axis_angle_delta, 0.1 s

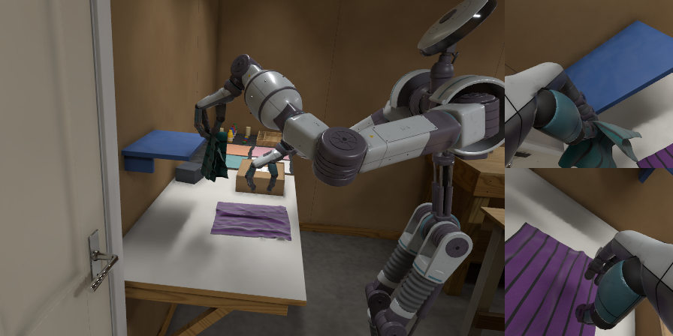R 624 -99 966, 0 1 -100, 100 0 0, 46, tips 21 25 153, 30 91 154, 6 91 154. L 813 101 1222, 0 0 -100, -100 0 0, 0, tips 20 -47 154, 30 -64 155, 5 -62 154. Base. Camera 600 1290 1509, 5 -95 -32, -99 -7 7

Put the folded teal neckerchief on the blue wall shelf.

right gripper: 4.6; thumb: 0.0 0.0 0.0; index: 0.0 0.0 0.0; middle: 0.0 0.0 0.0
left position: 0.3 0.0 -0.3; rotation: 0.01 1.00 0.00 0.5; thumb: 0.5 -3.5 -1.5; index: -0.2 2.4 -1.0; middle: 0.1 0.8 -0.4
base: 0.0 0.0 0.0
